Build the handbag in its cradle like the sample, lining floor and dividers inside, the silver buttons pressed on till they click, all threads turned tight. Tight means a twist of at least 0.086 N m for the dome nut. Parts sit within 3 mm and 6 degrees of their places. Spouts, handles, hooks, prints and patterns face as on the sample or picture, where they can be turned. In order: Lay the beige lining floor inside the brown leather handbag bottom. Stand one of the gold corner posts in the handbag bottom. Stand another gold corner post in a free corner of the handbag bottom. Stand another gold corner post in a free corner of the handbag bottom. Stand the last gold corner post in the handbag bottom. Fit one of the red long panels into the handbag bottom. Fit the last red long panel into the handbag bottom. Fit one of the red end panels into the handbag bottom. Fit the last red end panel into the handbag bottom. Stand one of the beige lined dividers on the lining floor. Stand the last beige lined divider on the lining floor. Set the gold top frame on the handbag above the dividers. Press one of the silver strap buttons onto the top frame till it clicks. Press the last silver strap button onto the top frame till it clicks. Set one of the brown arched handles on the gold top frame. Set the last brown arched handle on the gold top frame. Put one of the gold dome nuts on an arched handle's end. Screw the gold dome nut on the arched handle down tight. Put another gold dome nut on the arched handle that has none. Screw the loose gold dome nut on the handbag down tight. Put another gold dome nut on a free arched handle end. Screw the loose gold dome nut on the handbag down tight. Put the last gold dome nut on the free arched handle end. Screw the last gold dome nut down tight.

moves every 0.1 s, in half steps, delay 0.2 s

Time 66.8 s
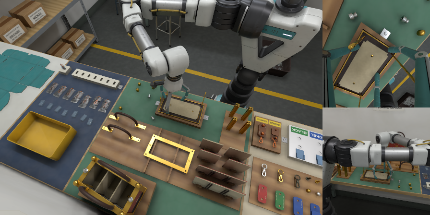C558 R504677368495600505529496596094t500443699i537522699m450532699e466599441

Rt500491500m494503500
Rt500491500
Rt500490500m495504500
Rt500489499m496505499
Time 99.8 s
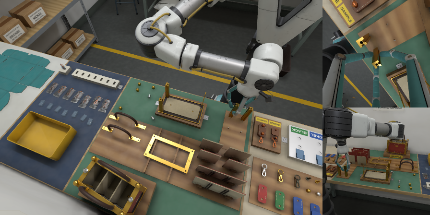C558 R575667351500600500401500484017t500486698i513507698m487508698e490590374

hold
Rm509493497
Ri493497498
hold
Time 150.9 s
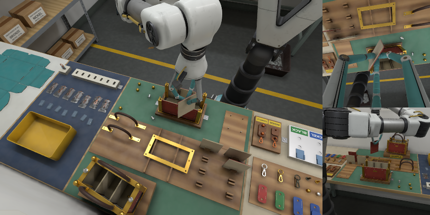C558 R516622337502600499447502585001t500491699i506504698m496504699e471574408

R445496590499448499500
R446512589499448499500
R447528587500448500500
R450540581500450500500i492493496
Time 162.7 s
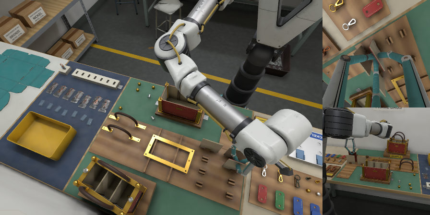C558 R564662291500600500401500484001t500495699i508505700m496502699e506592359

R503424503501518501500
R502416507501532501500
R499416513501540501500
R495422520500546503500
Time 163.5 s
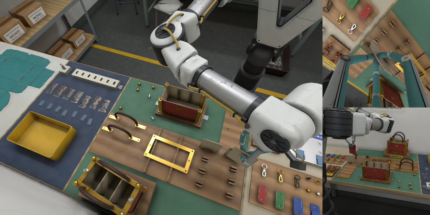C558 R563641294499600500401499514001t500495699i508505700m496502699e504583358

R475464566500548503500e455462537
R471472576501548501500e448468548
R468480582501548501500e444464555
R467482586500550503500
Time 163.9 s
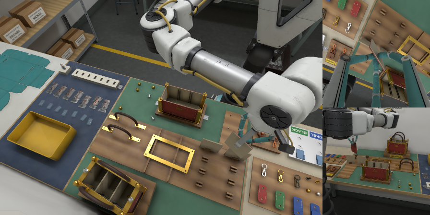C558 R559634303497600500408498539001t500495699i508505700m496502699e497575362

R467484589502550504500
R467484589500548503500
R467486589500548503500
R466486588500548503500
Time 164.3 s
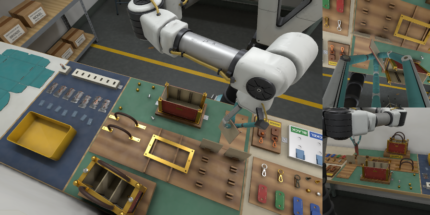C558 R553631317496600501422497563001t500495699i508505700m496502699e488570371

R467486589500548503500
R467484589500548503500
R467486589500548503500
R467486586500548503500
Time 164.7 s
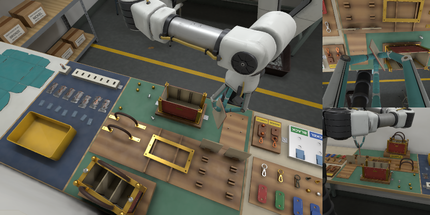C558 R547629331495600501441496581001t500495699i508505700m496502699e481569381

R467490584500548503500
R472494575500546503500
R477498563500540503500
R485504546500532503500
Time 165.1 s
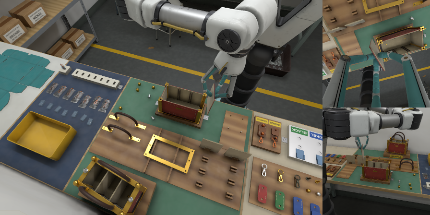C558 R541628345495600502465497593001t500495699i508505700m496502699e475569393

R491510527500522503500
hold
R502504504501506501500
hold
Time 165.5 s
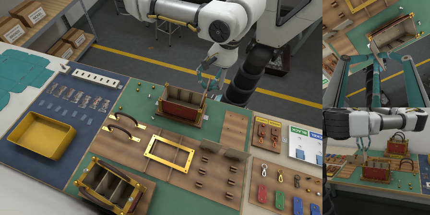C558 R538629352494600502482497598001t500495699i508505700m496502699e472569401

R504498501
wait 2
R503500503497500500500
R504504504496498499500
R503508506493498496500
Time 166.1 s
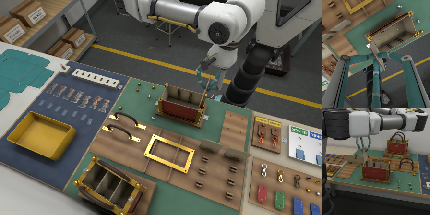C558 R538629352493600503483496599001t500495699i508505700m496502699e472569401

R505510507493498496500
R505512507491498495500
R505512507490498496500
R503512506491498498500
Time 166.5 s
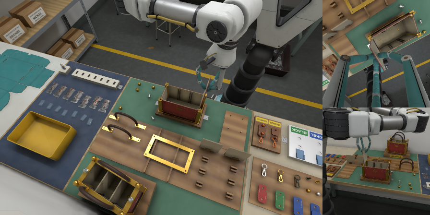C558 R538631353495600499482500598001t500495699i508505700m496502699e471570405

R504512504494498497500
R504512504
R506512503
R504510504
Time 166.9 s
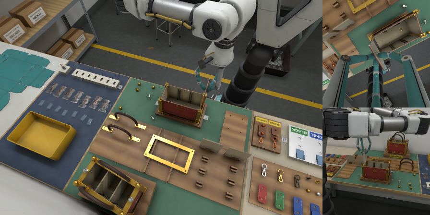C558 R539633353497600495481504598001t500495699i508505700m496502699e471571408

R504510504
R501510501501500499500
R501510499504500498500
R500510494507500498500
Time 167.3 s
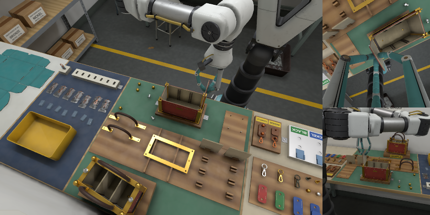C558 R539635354497600495481504598001t500495699i508505700m496502699e470572409

R500510492510500498500
R500508489511500497500
R500508489511500497500e500502497
R500506492508500497500e501498499
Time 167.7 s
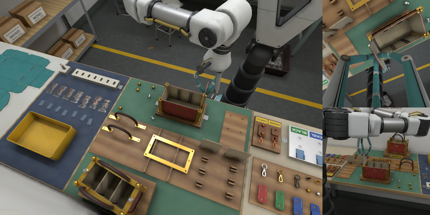C558 R539637353498600498481502598001t500495699i508505700m496502699e471574408

hold
hold
R503498500
hold
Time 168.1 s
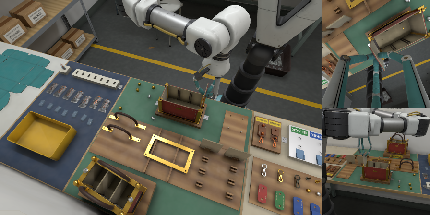C558 R538638352500600503481497598001t500495699i508505700m496502699e471574407

hold
R503516500
R503538500
R503566500
R503584500
R504586501
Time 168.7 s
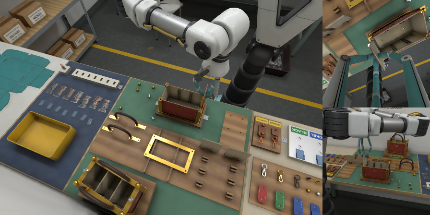C558 R538642352500600504481497598001t500495699i508505700m496502699e471576407

R504578501500500500500
R504558501
R501542501
R501522501
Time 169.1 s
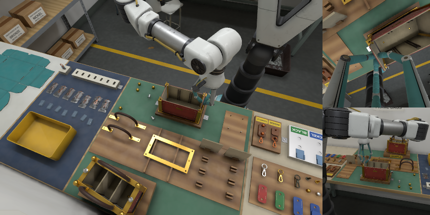C558 R538655352501600504481496598001t500495699i508505700m496502699e472582408

Rt500507497i489493495m511494495
Rt500502499i496498499m504498499
Rt500499500i501500500m499500500
Rt500499500i501501500m499501500
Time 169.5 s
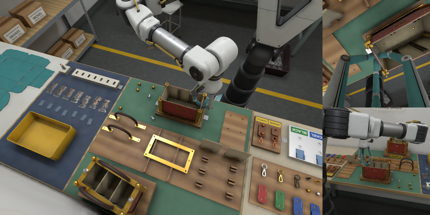C558 R538659352501600504481496598001t500494699i508505700m496502699e472583408

R503498500t500499500i501501500m499501500
Rt500498500i502501500m498502500
Rt500494500i504502500m494504500
Rt500493501m493505500
Ri501501500
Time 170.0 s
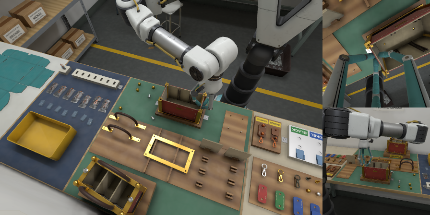C558 R538659352501600504481496598008t500491699i511507700m493504700e472583408

Rt500498500
hold
hold
Ri500499500
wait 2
R504482501
R503462500500502500500
